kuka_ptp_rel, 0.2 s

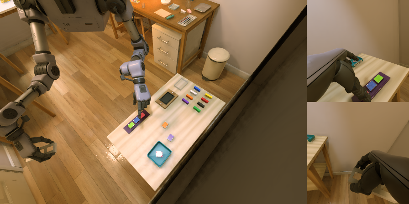R joints 43 -8 65 25 -78 -9, 670 -83 97, -16 38 -91, 92 39 0, 44, tips 15 17 124, 23 76 125, 5 76 125, -12 43 56, -28 40 51. L joints -16 12 130 -6 -58 44, 448 321 106, 43 -17 -89, -83 -47 -31, 71, tips 15 12 123, 26 -104 125, 5 -44 74, -11 -40 66, -27 -38 60. Torso joints 596. Base. Camera 802 462 776, -51 -8 -85, -6 100 -6

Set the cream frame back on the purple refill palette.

R: PTP_REL {A1 0.04, A2 0.08, A3 -0.02, A4 0.04, A5 -0.03, A6 -0.03}
R: GRIP(29.1)
L: PTP_REL {A1 -0.83, A2 1.48, A3 0.49, A4 1.66, A5 2.33, A6 -2.16}
L: GRIP(71.4)
